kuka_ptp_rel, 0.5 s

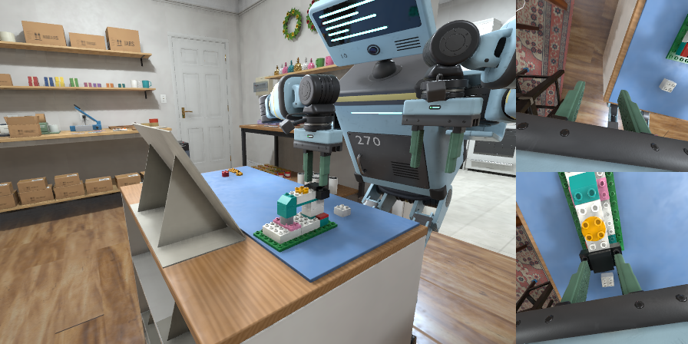R joints 123 2 -82 75 -92 98 75, 529 49 128, 0 0 -100, -3 -100 0, 37. L joints 135 57 -85 116 -77 101 -121, 452 270 189, 0 0 -100, -3 -100 0, 49. Torso joints 318. Base. Camera 1020 448 304, -60 -77 -24, -78 62 -2

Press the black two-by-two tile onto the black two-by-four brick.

R: PTP_REL {A1 0.09, A2 0.04, A3 0.06, A4 0.02, A5 0.06, A6 0.06, A7 0.00}
R: GRIP(9.1)
